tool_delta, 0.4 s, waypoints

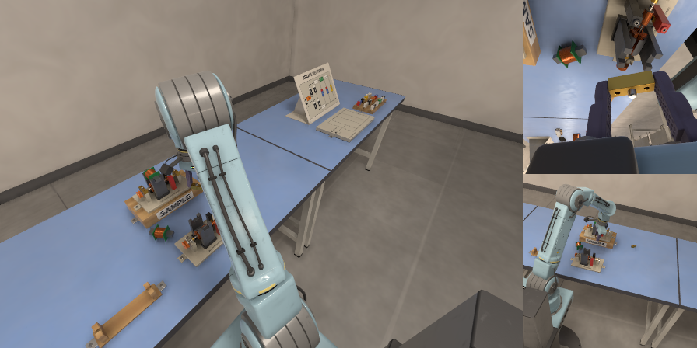R -224 496 539, -6 97 -25, 97 0 -24, 39. Base. Camera 1458, 0 65 76, 100 0 0

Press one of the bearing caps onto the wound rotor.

R428500550508500531461 B500500500
